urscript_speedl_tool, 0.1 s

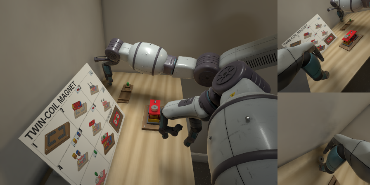R -177 530 974, 0 100 0, -39 0 92, 26, tips 21 25 153, 22 90 155, 9 54 93. L 115 417 403, 0 100 0, 90 1 -43, 29, tips 22 -24 154, 22 -92 155, 9 -54 92. Base. Camera 570, 0 54 84, 100 0 0

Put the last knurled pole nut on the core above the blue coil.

speedl(in_tool([0.002, 0.000, 0.041, 0.00, 0.00, 0.00]), a=5) # right
rq_move(199) # right
set_thumb([0.000, 0.000, 0.000]) # right
set_index([0.000, 0.000, 0.000]) # right
set_middle([0.000, 0.000, 0.000]) # right
speedl(in_tool([0.000, 0.000, 0.000, 0.00, 0.00, 0.00]), a=5) # left
rq_move(192) # left
set_thumb([0.000, 0.000, 0.000]) # left
set_index([0.000, 0.000, 0.000]) # left
set_middle([0.000, 0.000, 0.000]) # left
set_base([0.000, 0.000, 0.00])
